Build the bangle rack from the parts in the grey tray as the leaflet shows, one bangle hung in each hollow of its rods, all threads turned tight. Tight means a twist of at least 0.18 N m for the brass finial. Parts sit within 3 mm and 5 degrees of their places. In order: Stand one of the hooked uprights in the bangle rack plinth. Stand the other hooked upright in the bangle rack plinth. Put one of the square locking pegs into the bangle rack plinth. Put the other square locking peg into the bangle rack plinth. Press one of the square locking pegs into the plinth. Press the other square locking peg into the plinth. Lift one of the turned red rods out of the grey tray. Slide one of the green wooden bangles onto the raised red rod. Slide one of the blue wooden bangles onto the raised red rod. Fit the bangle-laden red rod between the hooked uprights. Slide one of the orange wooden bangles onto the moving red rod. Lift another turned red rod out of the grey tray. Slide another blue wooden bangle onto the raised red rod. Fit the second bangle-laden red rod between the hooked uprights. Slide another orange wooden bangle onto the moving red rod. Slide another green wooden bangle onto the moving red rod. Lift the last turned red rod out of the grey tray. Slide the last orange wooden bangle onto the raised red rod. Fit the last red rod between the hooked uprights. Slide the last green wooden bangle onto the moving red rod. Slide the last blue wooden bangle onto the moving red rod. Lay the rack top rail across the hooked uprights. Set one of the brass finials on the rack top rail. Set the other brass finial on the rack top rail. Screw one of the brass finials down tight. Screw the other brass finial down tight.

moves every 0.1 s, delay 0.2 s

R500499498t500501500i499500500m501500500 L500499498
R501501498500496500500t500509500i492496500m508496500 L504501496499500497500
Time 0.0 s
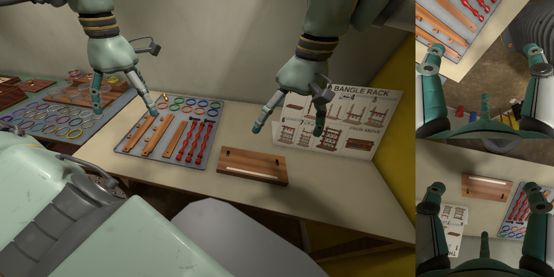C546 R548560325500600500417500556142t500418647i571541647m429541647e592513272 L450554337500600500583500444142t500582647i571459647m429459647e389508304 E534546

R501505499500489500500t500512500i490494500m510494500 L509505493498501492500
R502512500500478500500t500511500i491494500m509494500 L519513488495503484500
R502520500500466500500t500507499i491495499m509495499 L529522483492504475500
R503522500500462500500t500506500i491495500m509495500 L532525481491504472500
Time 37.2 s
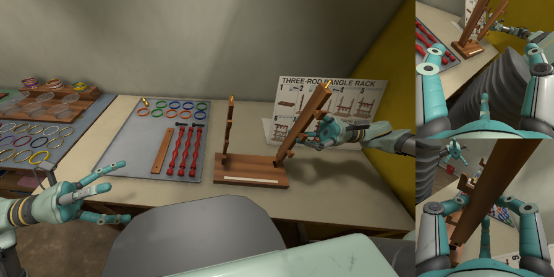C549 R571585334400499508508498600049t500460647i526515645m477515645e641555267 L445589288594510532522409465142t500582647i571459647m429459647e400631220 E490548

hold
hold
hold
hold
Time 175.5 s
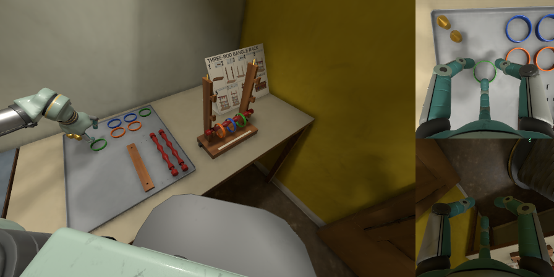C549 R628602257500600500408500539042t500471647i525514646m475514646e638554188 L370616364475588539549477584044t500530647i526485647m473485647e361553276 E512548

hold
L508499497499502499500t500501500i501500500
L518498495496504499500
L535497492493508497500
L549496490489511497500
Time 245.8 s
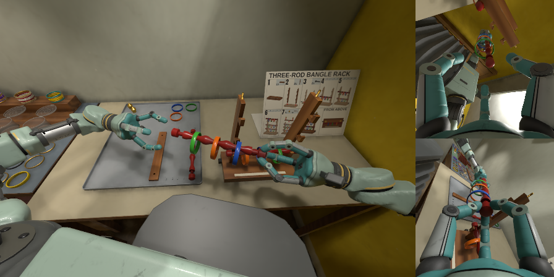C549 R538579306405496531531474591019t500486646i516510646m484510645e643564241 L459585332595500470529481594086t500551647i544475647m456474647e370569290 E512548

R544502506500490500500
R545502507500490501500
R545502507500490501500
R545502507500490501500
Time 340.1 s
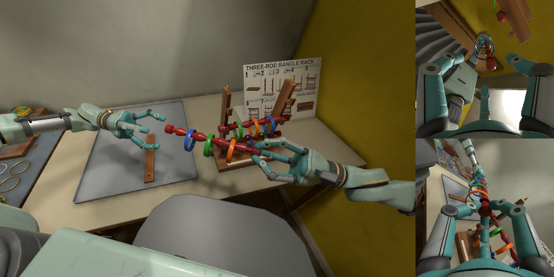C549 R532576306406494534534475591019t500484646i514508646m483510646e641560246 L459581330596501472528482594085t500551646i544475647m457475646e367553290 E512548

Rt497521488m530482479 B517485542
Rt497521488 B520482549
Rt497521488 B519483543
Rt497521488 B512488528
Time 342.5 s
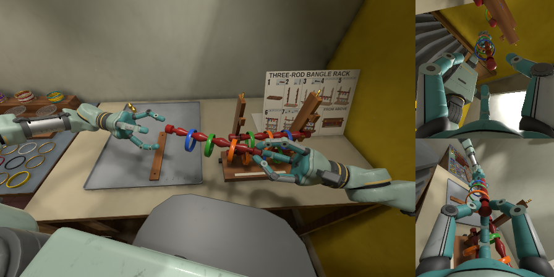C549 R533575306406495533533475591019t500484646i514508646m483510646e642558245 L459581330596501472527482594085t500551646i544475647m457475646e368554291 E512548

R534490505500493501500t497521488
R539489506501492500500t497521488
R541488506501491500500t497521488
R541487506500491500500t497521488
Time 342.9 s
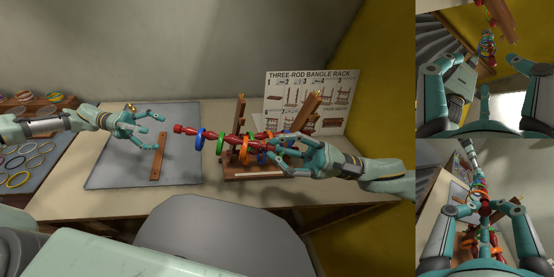C549 R542573307404494526527475593019t500484646i514508646m483510646e643552242 L459581330596501472527482594085t500551646i544475647m457475646e368554290 E512548

R541488506500491500500t497521488
R541487506500491500500t497521488
R540487507500491500500t497521488
R540487507500491501500t497521488
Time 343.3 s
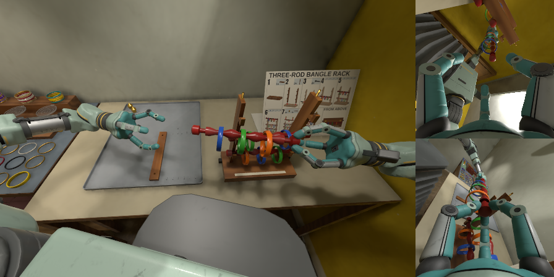C549 R557569309401495516517474595019t500484646i514508646m483510646e644548240 L459581330596501472527482594085t500551646i544475647m457475646e368554291 E512548

R539487507500491501500t497521488
R537488507500492501500t497521488e495493519
R534489509500493500500t497521488e494493522
R528492511500494500500t497521488e493496525
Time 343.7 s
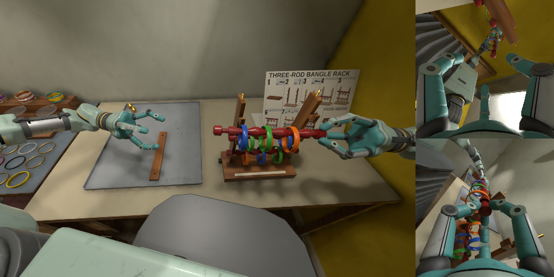C549 R571565312400495505506474596019t500484646i514508646m483510646e643547243 L459581330596501472527482594085t500551646i544475647m457475646e368554290 E512548

R521494514500495501500t497521488e492500527
R513497517500496501500t497521488e491502527
R507499518t497521488
R502500517t497521488
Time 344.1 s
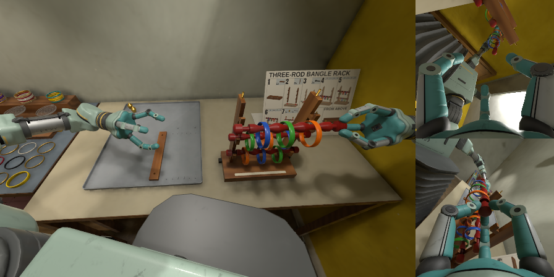C549 R582562316400495497498475597019t500484646i514508646m483510646e641544250 L459581330596501472527482594085t500551646i544475647m457475646e368553290 E512548

R500501514t497521488
R499500510t497521488
R499500506t497521488
R499499503t497521488
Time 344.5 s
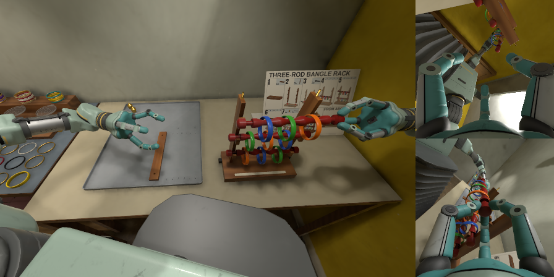C549 R584562322400495495496475597019t500484646i514508646m483510646e638545257 L459581330596501472527482594085t500551646i544475647m457475646e368553290 E512548

Rt497521488
Rt497521488
Rt497521488
Rt497521488
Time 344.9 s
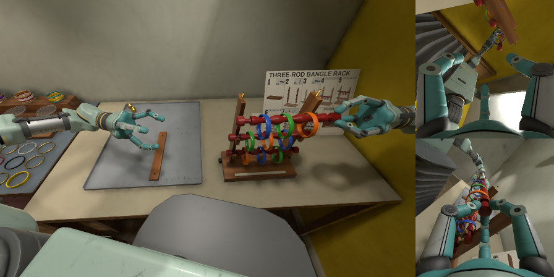C549 R584563324400495495497475597019t500484646i514508646m483510646e637546259 L459581330596501472527482594085t500551646i544475647m457475646e368553290 E512548

Rt497521488
R499498501t497521488
R498498504t497521488
R497499508t497521488
R497499512t497521488
R498499514t497521488
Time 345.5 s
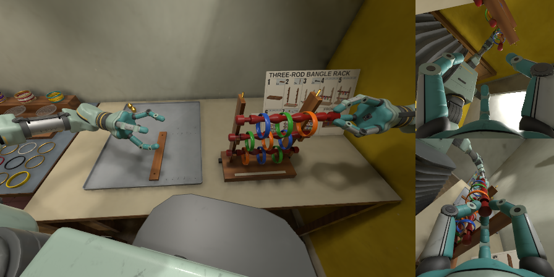C549 R583563326400495495497475597019t500484646i514508646m483510646e637546260 L458581330596501472527482594085t500551646i544475647m457475646e368553290 E512548

R499499514t497521488
R499499513t497521488
R499500511500501500500t497521488
R499503508t497521488
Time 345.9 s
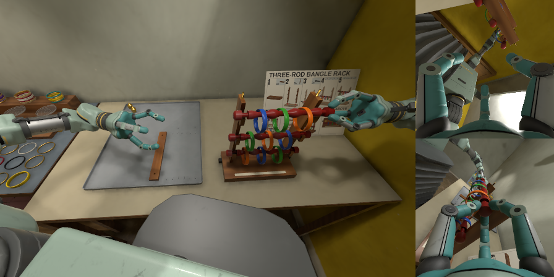C549 R583563331400495495497475597019t500484646i514508646m483510646e635546265 L459581330596501472527482594085t500551646i544475647m457475646e368553290 E512548

R499505504t497521488
R499507501t497521488
R500507499t497521488
R500507499t497521488
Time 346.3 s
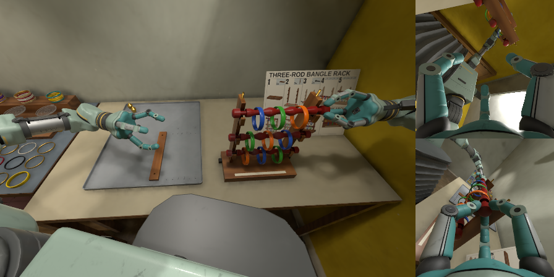C549 R583564334400495496497475597019t500484646i514508646m483510646e633547268 L459581330596501472527482594085t500551646i544475647m457475646e368553290 E512548

R500506499t497521488
R500504499t497521488
R500502498t497521488
Rt497521488
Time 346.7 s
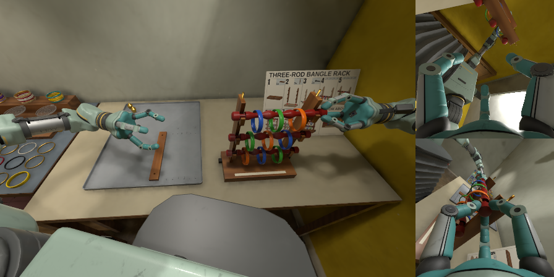C549 R583567334400495496497475597019t500484646i514508646m483510646e632549269 L458581330596501472527482594085t500551646i544475647m457475646e368553290 E512548

Rt497521488
Rt497521488
Rt497521488
Rt497521488
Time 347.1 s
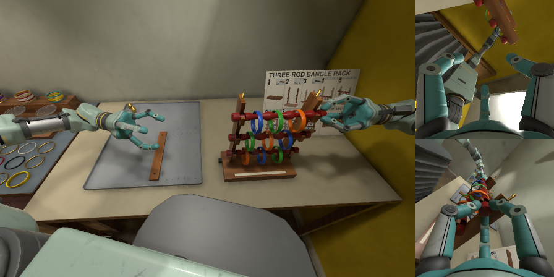C549 R583568334400495496497475597019t500484646i514508646m483510646e632549269 L458581330596501472527482594085t500551646i544475647m457475646e368553290 E512548

R500499499t498514493i480490488m521487488 Lt500494500i495503500m505503500
Rt500503499i495497498m505497498 Lt500495500i497502500m503502500
Rt500499500i501500500m499500500 Lt500495500i494503500m506503500
Rt500498500i502501500m498501500 Lt500496500
Rt500497499i502502499m498501499 Lt500495500i496502500m504503500
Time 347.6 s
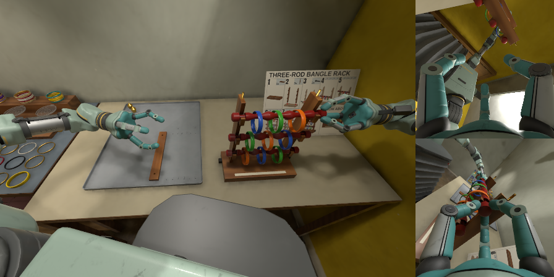C549 R583568334400495496497475597021t500482647i516509647m482510646e632549269 L458581330596501472527482594078t500546646i541477647m460477646e368553290 E512548

Rt500495500i505503500m496502500 Lt500495500i496502500m504503500
Rt500491500i508505500m492505500 Lt500499500i498501500m502501500
Rm495503500 Lt500495499i493504499m506503499
R501499498m498502500 L500500499501501501500t500499500i499500500m501500500
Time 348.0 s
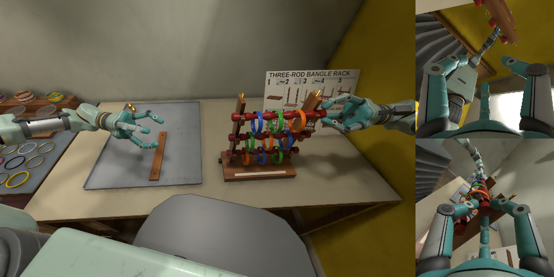C549 R583568334400495496497475597030t500478646i520511647m479512646e632549269 L459581330596501472527482594067t500541646i536479647m464480646e368553290 E512548

R506499498 L498503501505503505500t500496499i496503499m504503499
R513499499 L497507504510507510500t500500501i501500501m499500501
R522499500 L494513508518513517500
R526500500 L493519511525518524500
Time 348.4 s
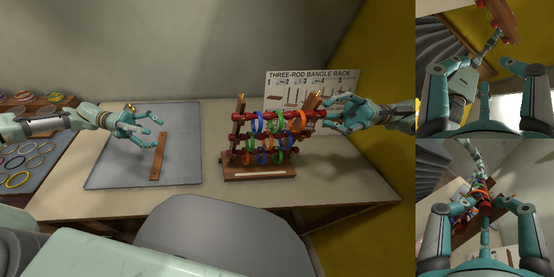C549 R584568334400495496497475597041t500472646i525515647m475515646e633550269 L458582330595505470530480593059t500538646i533481646m468481646e368553291 E512548

R524500500 L492524514531521529500t500501500
R517500499 L491526515533523532500e522473528
R509498498 L491527514534524533500e523469526
L490528514534524533500
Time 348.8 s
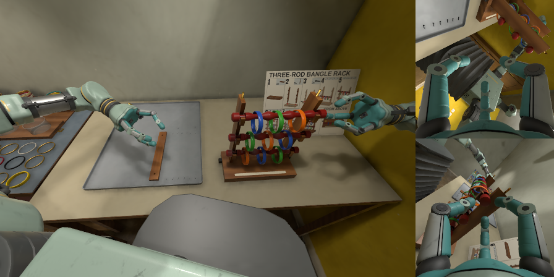C549 R593568334400495496497475597041t500472646i525515647m475515646e631552271 L455591334581542458557466575062t500539647i534481647m466481647e373549298 E512548

L491529513534524533500
L490529513534524533500
L490530513534523532500
R499499499 L490533513531521529500e520488517
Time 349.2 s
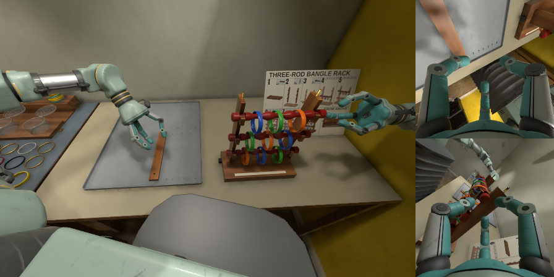C549 R594568334400495496497475597041t500472646i525515647m475515646e631552272 L451603339543584466587471539063t500539647i534481647m466481647e380539305 E512548

R499499499500501499500 L489536514525517523500e516501516
L489537514518513517500
L489533512510507510500
L491524509505503504500
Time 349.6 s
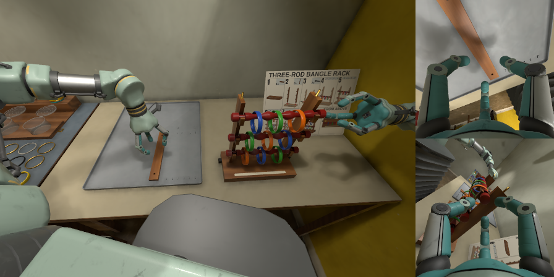C549 R594568334400495496498475597041t500472646i525515647m475515646e630552272 L446616345506600494599495510063t500539647i534481647m466481647e386534311 E512548

L494513505
hold
hold
hold
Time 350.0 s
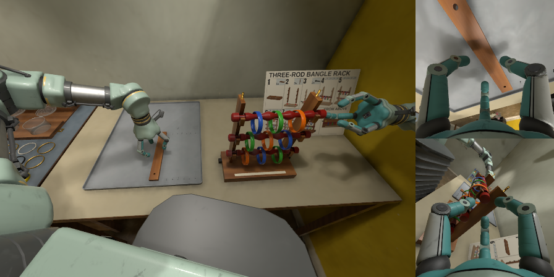C549 R594568334400496497498475597041t500472646i525515647m475515646e631552271 L443624349500600500600500505063t500539647i534481647m466481647e388538313 E512548

hold
hold
R498499498
hold
R498498498
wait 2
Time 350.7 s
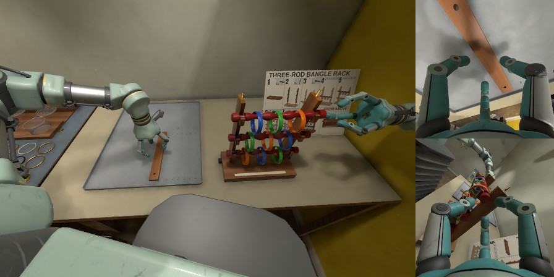C549 R594569334400496497498475597041t500472646i525515647m475515646e631552271 L443624349500600500600500505063t500539647i534481647m466481647e388538313 E512548

hold
L499504499
L500510499
L500517499
L500519499
L500517499
